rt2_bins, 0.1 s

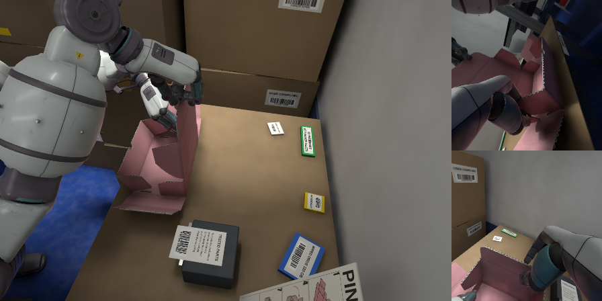R 823 -25 1018, 9 24 -97, 97 -26 3, 9, tips 21 37 153, 24 79 155, 8 54 93. L 806 131 782, 57 -17 -81, -9 96 -26, 0, tips 18 -51 151, 25 -65 155, 9 -56 79. Base. Camera 808 -544 1415, 16 66 -74, 98 -18 5

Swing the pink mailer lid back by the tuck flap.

0 128 128 128 128 128 128 235 128 128 128 128 128 128 128 128 128 128 128 128 128 128 128 255 129 127 128 128 128 129 128 128 128 128 128 128
